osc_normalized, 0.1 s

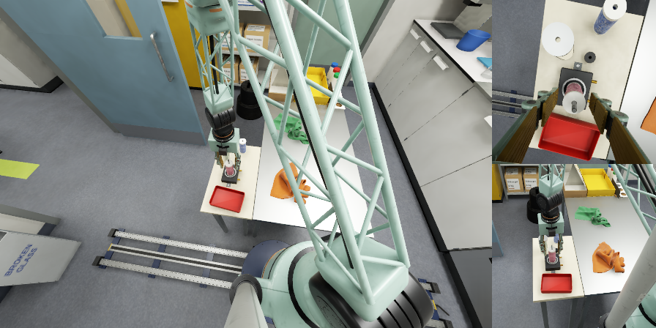R 482 379 124, 0 0 -100, 5 -100 0, 68. Camera 48 221 870, 52 8 -85, 15 -99 0

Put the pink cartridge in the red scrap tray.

[0.000, 0.000, 0.000, 0.000, 0.000, 0.000, 0.22]
